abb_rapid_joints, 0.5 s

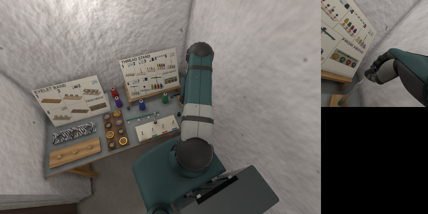R joints 34 69 110 -69 0, 556 -313 195, 46 -31 -83, 69 -46 56, 16, tips 15 32 124, 21 65 125, 4 62 125. Torso joints 865. Base. Camera 0 143 1021, 46 -23 -86, -44 -90 0
MoveAbsJ [33.8,68.5,109.8,-69.1,0.1], vmax, fine, tool0;
g_MoveTo 16.1;
Set_thumb [15.0,32.2,124.4];
Set_index [20.8,64.6,124.9];
Set_middle [4.4,62.0,125.2];
Set_torso [865.2];
Set_base [0.0,0.0,0.0];

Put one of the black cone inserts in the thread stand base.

MoveAbsJ [31.3,70.7,124.1,-77.0,0.0], vmax, fine, tool0;
g_MoveTo 1.5;
Set_thumb [16.0,45.0,120.5];
Set_index [20.3,56.5,122.5];
Set_middle [4.2,58.5,123.6];
